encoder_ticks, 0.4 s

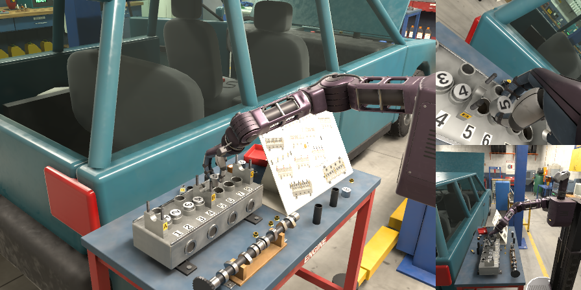R joints 80 11 -102 72 46 -65 83, 612 14 976, 0 0 -100, 99 -12 0, 23, tips 13 21 104, 20 58 105, 5 56 105, -9 35 47, -18 35 43. Torso joints 777. Base. Camera -74 832 1559, 58 -70 -41, -76 -65 2
2960,2177,888,2868,2577,1310,2993,23,13,21,104,20,58,105,5,56,105,-9,35,47,-18,35,43,777,0,0,2048

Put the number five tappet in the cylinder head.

2930,2137,888,2794,2560,1339,2985,8,14,36,100,19,50,103,5,49,102,-9,35,48,-18,35,43,777,0,0,2048
